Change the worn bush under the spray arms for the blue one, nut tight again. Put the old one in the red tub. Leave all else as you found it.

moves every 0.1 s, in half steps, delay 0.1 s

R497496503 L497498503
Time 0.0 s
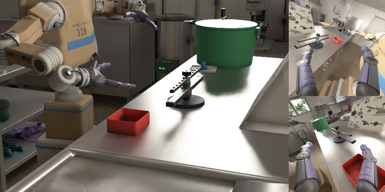C516 R477594653572514568561534428126t500426646i500574647e384569647 L496569803505512401409459490126t500575646i500426647e459571918

R499490501 L497492503
R499478501e514496500 L497478503e501490496
R497460503e523488500 L497460503e501478496
R499448504e524478501 L499450501e503470494
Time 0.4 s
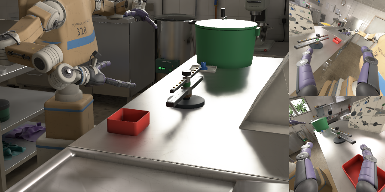C516 R477590652572514568561534428126t500426646i500574647e386568647 L496565803505512401409459490126t500575646i500426647e459568918

R499450504e523474500 L497452503e503470494
R499458504e523472500 L499458504e500472494
R497474503e521478501 L497476503e499482496
Re517492500
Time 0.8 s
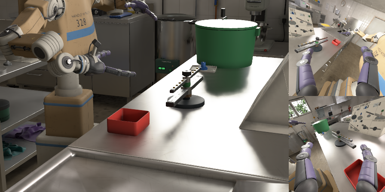C516 R477583653572514568561534428126t500426646i500574647e389565647 L496557803505512401410459490126t500575646i500426647e459564917

hold
hold
hold
hold
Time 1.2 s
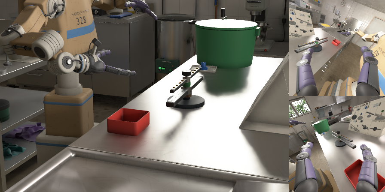C516 R477583652572514568561534428126t500426646i500574647e391564647 L496557803505512401410459490126t500575646i500426647e459563917

B501497498
B503488492
B506475484
B508462476
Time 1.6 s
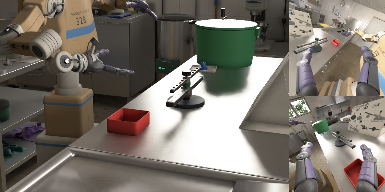C516 R475582650573514567560534427126t500426646i500574647e390564645 L496557800504512401409459492126t500575646i500426647e460563914

L497496489 B511452469
B512444463
B514438459
B514434457
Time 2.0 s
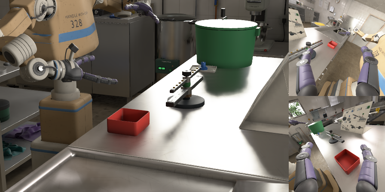C516 R460583619580514559552534422126t500426646i500574647e374564624 L497557765493512401409459501126t500575646i500426647e474563883

B514432456
B513436459
B513440461
B512448466
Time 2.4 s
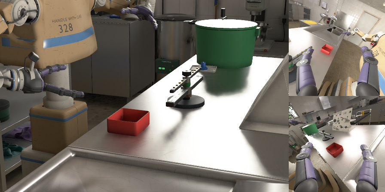C516 R441583590585514550543534417126t500426646i500574647e359564607 L493557732483513402410459511126t500575646i500426647e482563856

B510457472
B507468479
B504483489
hold
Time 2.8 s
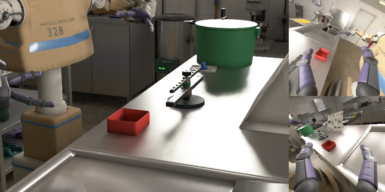C516 R427583572589514544537534414126t500426646i500574647e344564593 L489557710476513404411459517126t500575646i500426647e487562832

hold
hold
hold
hold
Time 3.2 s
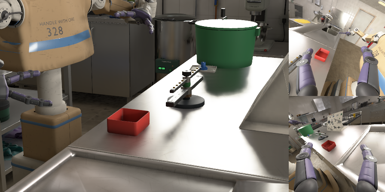C516 R426582572589514544537534413126t500426646i500574647e343564592 L489557710475512404411458517126t500575646i500426647e487562830

L523516497514496505500t500489500i500511500
R499496504 L548534497528494511500t500488500i500512500
L561540495536492512500t500489500i500511500
L559538496537490511500t500493500i500511500
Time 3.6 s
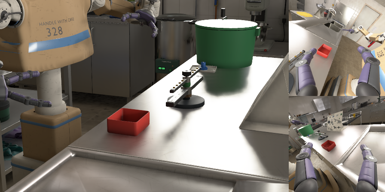C516 R426582572589514543537534413126t500426646i500574647e343564592 L495562709477523405412453510110t500564646i500437647e491562827

L555536498537488511500t500494500i500511500
L551536499537488511500t500495500i500511500
L551534499537488511500t500494500i500511500
L551532499538488509500t500493500i500511500
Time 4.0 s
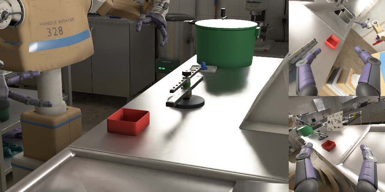C516 R426582572589514543537534413126t500426646i500574647e343564592 L508572708481547414417445488087t500555647i500451647e502560815

L548530499538488509500t500492500i500511500
L545530499538486509500t500492500i500505500e539460443
L541528501537486508500t500492500i500504500e536450446
L541524501538486507500t500492500e530448443
